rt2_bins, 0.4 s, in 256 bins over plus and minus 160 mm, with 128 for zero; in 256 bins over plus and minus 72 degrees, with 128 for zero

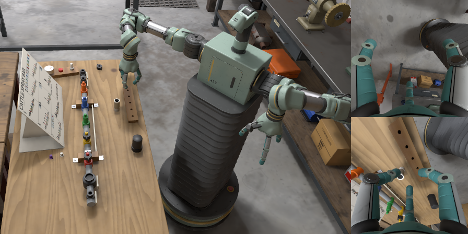R 301 -397 1037, 0 0 -100, 15 99 0, 45, tips 0 -31 146, 26 15 146, -26 16 147. L 376 329 1215, 0 0 -100, 0 -100 0, 142, tips 0 82 147, 71 -41 147, -71 -41 147. Base. Camera 1317 481 2154, -62 -35 -70, -60 79 13

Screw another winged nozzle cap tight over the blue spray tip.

0 132 126 126 128 128 128 175 128 128 128 128 128 128 128 128 128 132 126 127 128 128 128 0 128 128 128 128 128 128 128 128 128 125 129 127
